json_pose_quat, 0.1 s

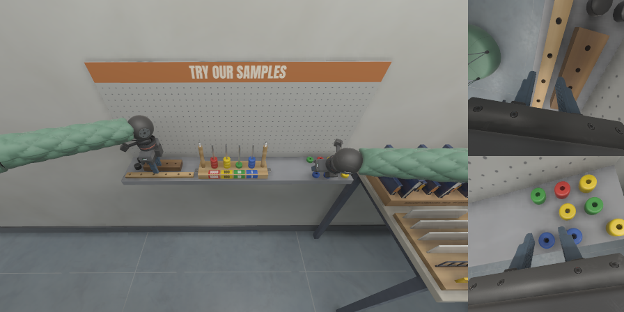R 700 -380 49, 58 0 -82, 0 -100 0, 41. L 705 327 60, 0 0 -100, 100 0 0, 34. Base. Head 0 44. Camera 145 -1 671, 72 -1 -70, -1 -100 0
{"right": {"position": [0.700, -0.380, 0.049], "rotation": [0.001, 0.953, -0.001, 0.302], "gripper": 0.041}, "left": {"position": [0.705, 0.327, 0.060], "rotation": [0.001, 0.709, 0.706, -0.002], "gripper": 0.034}, "base": [0.000, 0.000, 0.000], "head": [-0.009, 0.764]}

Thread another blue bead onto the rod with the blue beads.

{"right": {"position": [0.700, -0.379, 0.050], "rotation": [0.002, 0.953, -0.001, 0.302]}, "left": {"rotation": [0.002, 0.709, 0.706, -0.003]}, "head": [-0.007, 0.763]}
